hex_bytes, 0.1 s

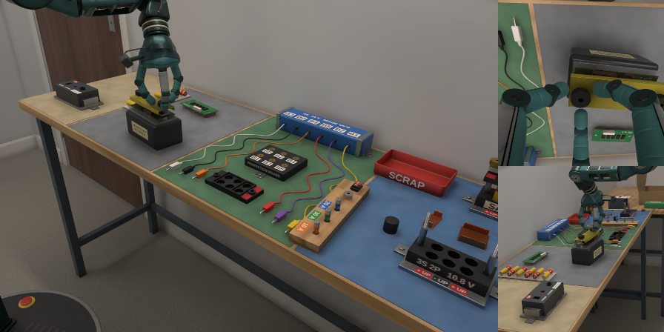R -207 347 938, -2 100 6, -35 -6 93, 36, tips 0 -26 152, 22 13 152, -23 13 152. Base. Camera 1272, 1 49 87, 100 -2 0

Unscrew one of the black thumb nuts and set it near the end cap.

8017FF8067FC7D7A9BC1E800800800800800800800800800800800800
